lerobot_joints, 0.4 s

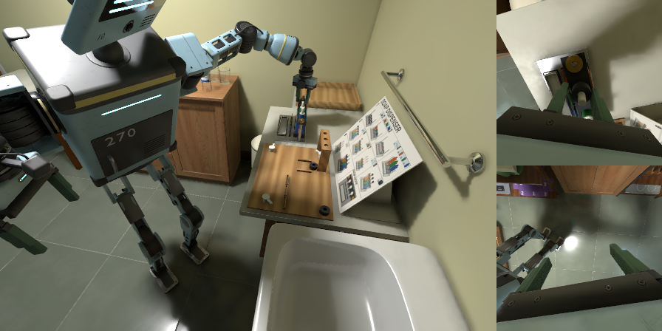R joints 120 70 -67 134 -73 99 -162, 363 -273 296, 10 12 -99, 75 -66 -1, 110. L joints 71 106 -73 65 114 -70 -127, 221 802 135, 1 0 -100, 99 11 1, 41. Torso joints 399. Base. Camera 823 -210 657, -54 54 -64, 72 70 -1
{"right_j1.pos": 120.2, "right_j2.pos": 70.0, "right_j3.pos": -66.7, "right_j4.pos": 134.0, "right_j5.pos": -73.2, "right_j6.pos": 98.8, "right_j7.pos": -162.2, "right_grip.pos": 100, "left_j1.pos": 71.1, "left_j2.pos": 106.4, "left_j3.pos": -73.2, "left_j4.pos": 65.1, "left_j5.pos": 114.0, "left_j6.pos": -69.9, "left_j7.pos": -127.2, "left_grip.pos": 37, "t1.pos": 399.1, "forward.pos": 0.0, "left.pos": 0.0, "turn_left.pos": 0.0}

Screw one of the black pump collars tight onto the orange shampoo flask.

{"right_j1.pos": 120.2, "right_j2.pos": 70.1, "right_j3.pos": -66.7, "right_j4.pos": 134.0, "right_j5.pos": -73.2, "right_j6.pos": 98.8, "right_j7.pos": -162.2, "right_grip.pos": 100, "left_j1.pos": 66.1, "left_j2.pos": 106.8, "left_j3.pos": -70.8, "left_j4.pos": 65.0, "left_j5.pos": 116.5, "left_j6.pos": -68.6, "left_j7.pos": -77.4, "left_grip.pos": 37, "t1.pos": 399.1, "forward.pos": 0.1, "left.pos": 0.0, "turn_left.pos": 0.0}
